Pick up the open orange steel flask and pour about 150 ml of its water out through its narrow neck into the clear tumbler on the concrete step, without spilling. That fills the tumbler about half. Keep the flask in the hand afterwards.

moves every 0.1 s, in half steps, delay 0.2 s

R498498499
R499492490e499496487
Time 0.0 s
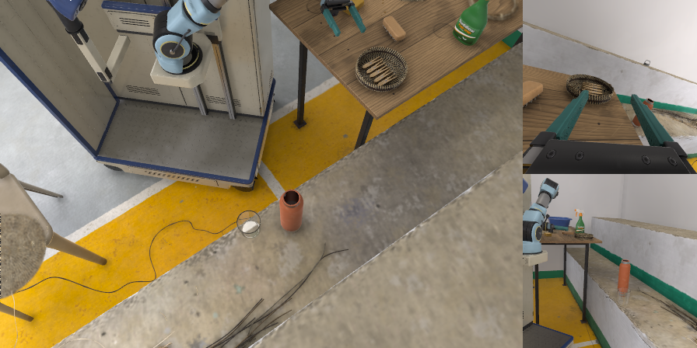C565 R559736478532507406408477467080e500668488

R499482478503500499500e494488472
R500470458504500500500e481472462
R500458436504500500500e465456454
R495458417507500500500e455448448
R492464403510500499500e449448442
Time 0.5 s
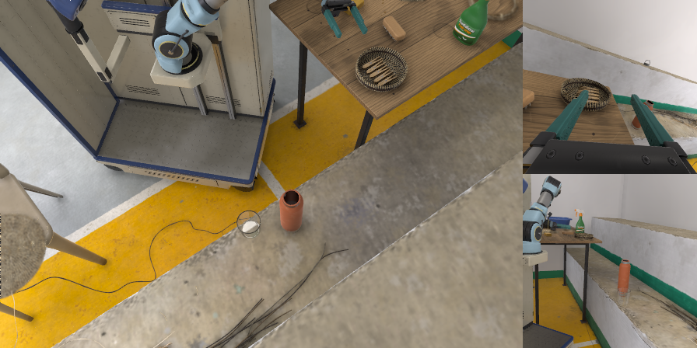C565 R559730470532510406408478467080e496662480

R488474395510500499500e446452443
R482484392510500499500e445458444
R477496394512500500500
R473504393512500500500
R466510396512502500500
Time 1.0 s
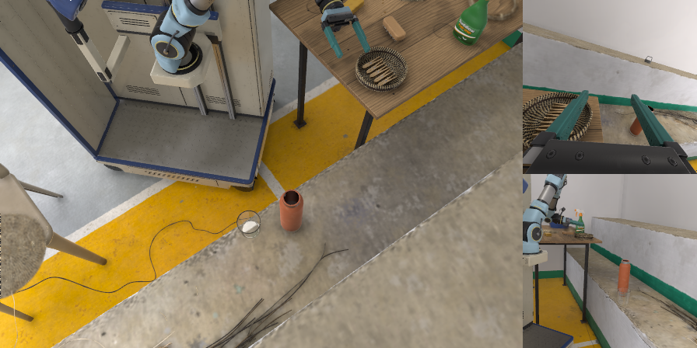C565 R555725442532518407408482465080e482650466

R459516399513502501500
R456524401513500501500
R451530405514500500500e454482460
R446536412514500500500
R443540415514502500500
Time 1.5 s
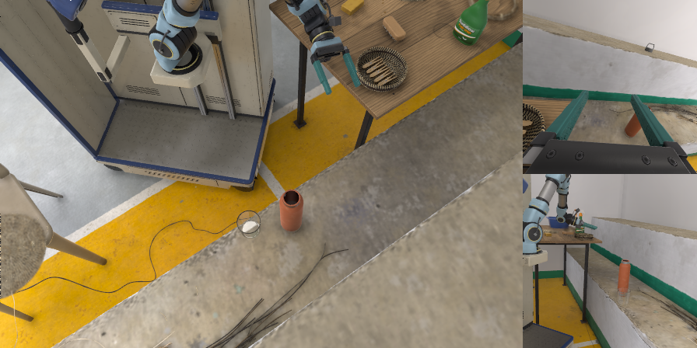C565 R544730414532529410408486463080e468643455

R439546420516502501500
R436550425516502501500
R434554433516502501500
R432560439516502501500
R431566445518502502500
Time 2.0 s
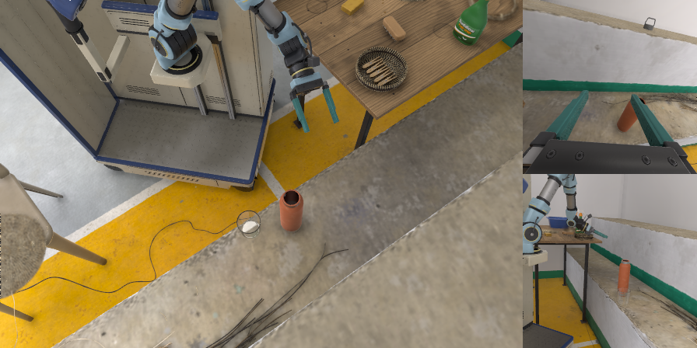C565 R528743393530541414408491463080e460641447

R430572449519502500500
R433576456519502500500e483520440
R433582463519502500500e477530427
R440580472519502500500e479534428
R449576480518502502500e486534435
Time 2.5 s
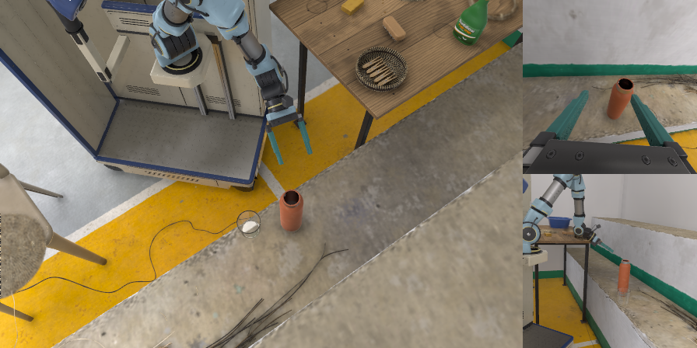C565 R509764380529555422407496464080e455646432

R462562488515502502500e494530449
R477546495512502500500e500524467
R488526500e501514484
Re500506493
hold
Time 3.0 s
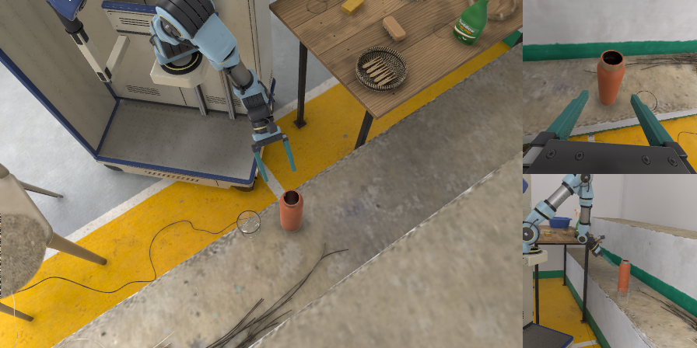C565 R501779377527564428406500465080e453653420

hold
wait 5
R503502495
R507510485
R513522472
R517530461
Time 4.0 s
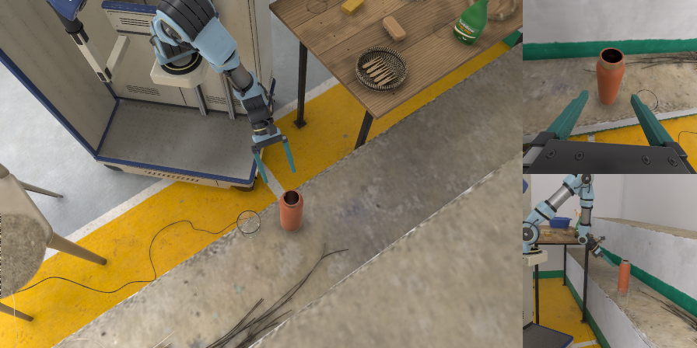C565 R501780375527564428406500465080e453654418

R521540452
R522546446
R524550442
R523548444
R519544451
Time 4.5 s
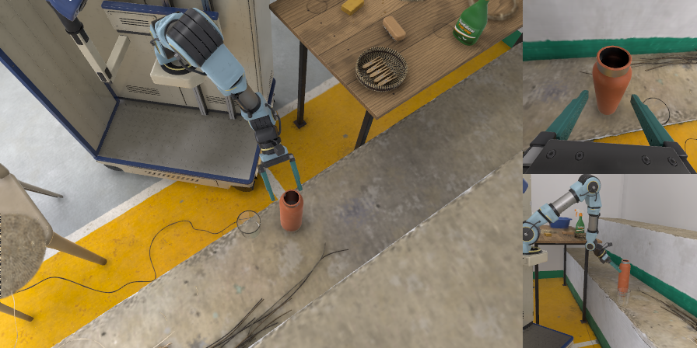C565 R507791362527564428406500465080e457666408

R515536457
R510526469
R507516481
R504506493
R501502498
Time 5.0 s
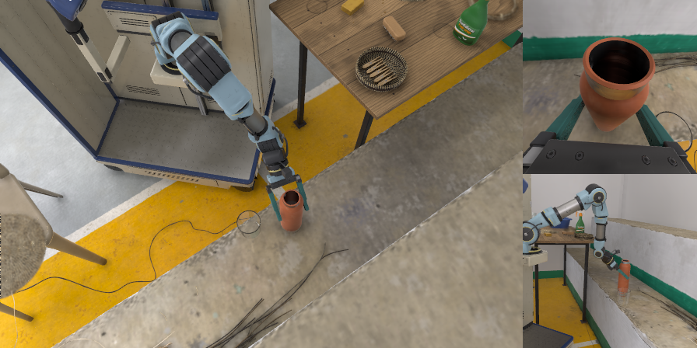C565 R511800351527564428406500465080e460676401

hold
hold
R499498502500500500460
R499498502500500500460
R500498500500500500460
R500498500500500500490
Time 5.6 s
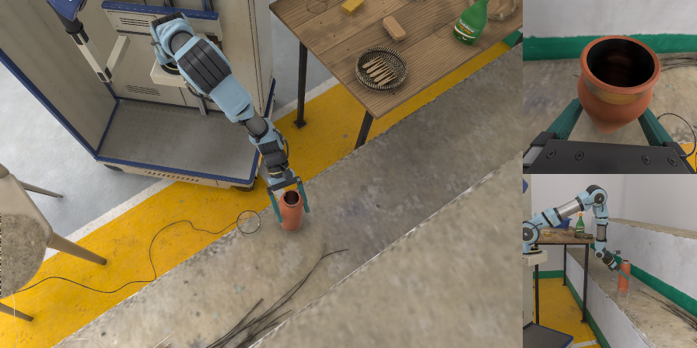C565 R511801351527564428406500465073e460677401

R502496501500500500490
R502484501500500500490
R500470500
R497446498
R493426500
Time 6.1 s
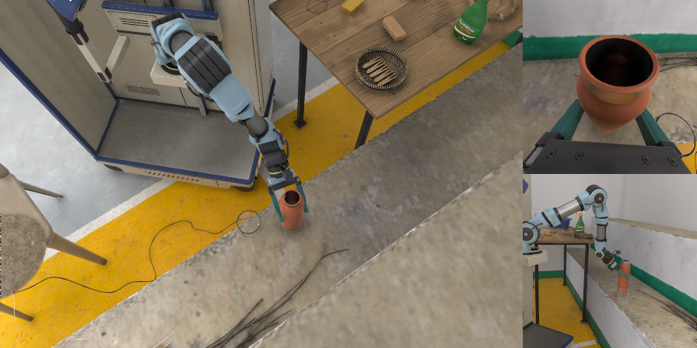C565 R511799351527565428406500465073e459674402

R487412501
R481404500499500502500
R469404497497504505500
R457408497494506510500
R443420497493510519500
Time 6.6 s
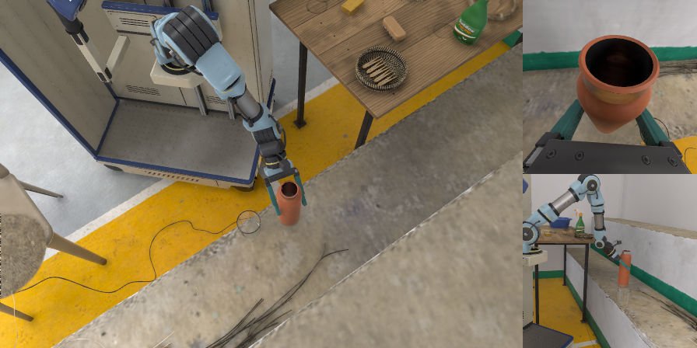C565 R507779351526565428406499465073e452656416

R432434495490512527500
R430454494491514530500e502476542
R432470495491514530500
R435482495491514530500
R437488496491514532500
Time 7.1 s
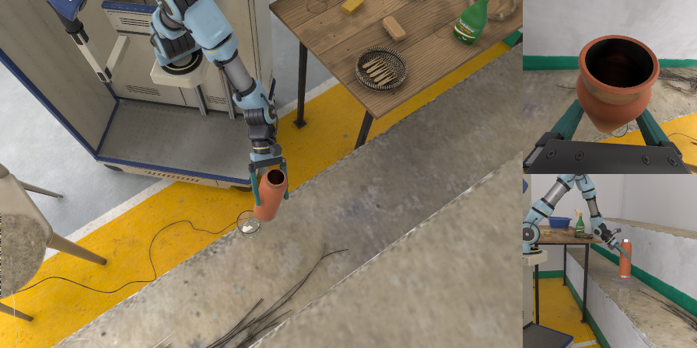C565 R491762350504563423406477476073e452646430

R438496497493514533500
R440500498494514532500
R438506497494516532500
R440510498496514533500
R440518498498514534500
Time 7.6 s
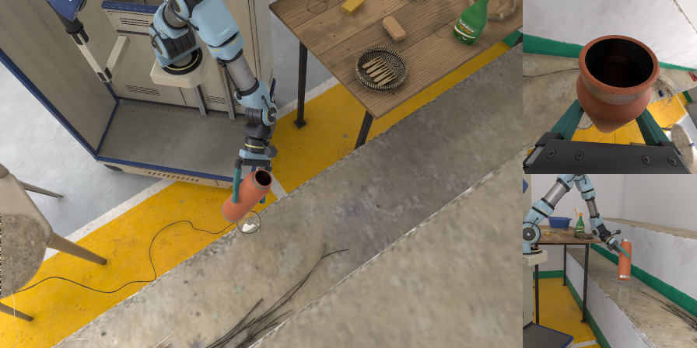C565 R475762349477556420414449489073e457649429

R443522500499514532500
R443530500499514532500
R443538500499514532500
R443552500500514533500
R445562501501512532500e543582449
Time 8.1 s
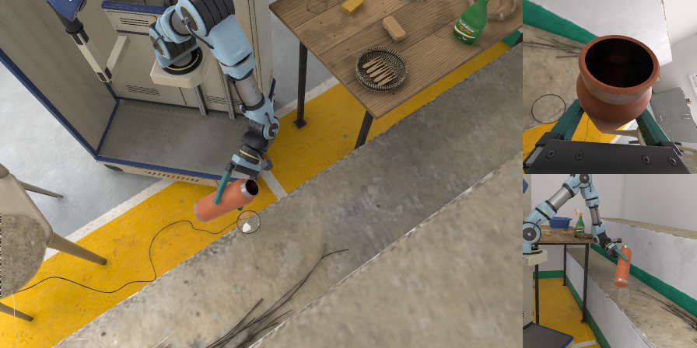C565 R459769348451544424432426501073e467660421

R452574501501510524500e538590446
R461580502502508520500e535594451
R473574502501506513500
R482564503502504508500
R490546501
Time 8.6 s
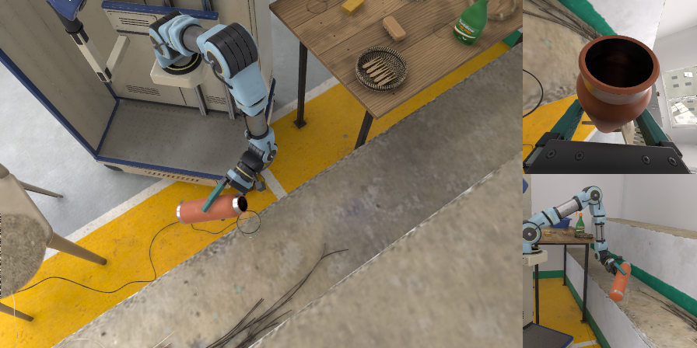C565 R447789348436532430451413506073e477683408

R494530501
R497512501
hold
hold
R499494502500500504500
